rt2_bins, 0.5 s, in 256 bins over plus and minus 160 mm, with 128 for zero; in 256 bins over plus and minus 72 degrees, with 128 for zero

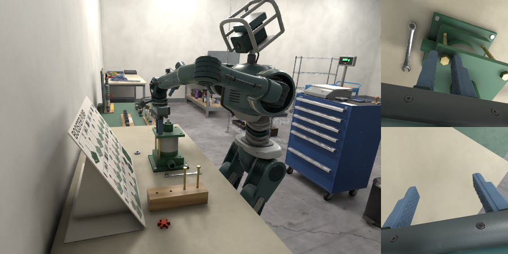R 316 -516 254, 35 -35 -87, -71 -71 0, 79. L 455 1 182, -1 1 -100, 8 -100 -1, 22. Base. Camera 638 1021 523, -29 -91 -29, -95 29 4

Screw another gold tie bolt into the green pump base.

0 128 128 128 128 128 128 71 128 128 128 129 127 218 205 128 128 128
